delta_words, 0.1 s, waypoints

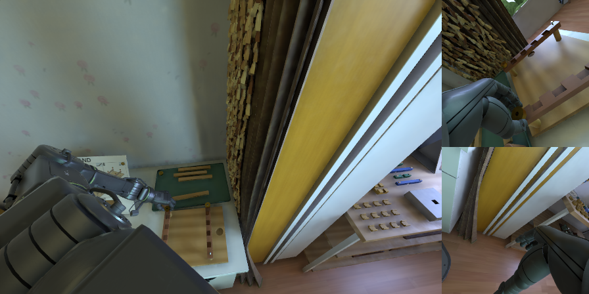R 312 862 -93, -3 100 -9, 31 10 94, 81, tips 13 -10 103, 18 89 104, 3 90 105, -11 90 102, -24 88 86. L -243 757 367, 0 100 0, -98 0 -20, 18, tips 13 -24 104, 20 -54 105, 5 -54 105, -9 -33 54, -18 -33 49. Base. Head 35 45. Camera 1596, 0 70 71, 100 0 0

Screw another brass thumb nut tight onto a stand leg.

R right 0 tipaway 0 L right 0 cw 13 close 16t501489497i499507498m500504499r500500498l501500499 B500500500 E499500
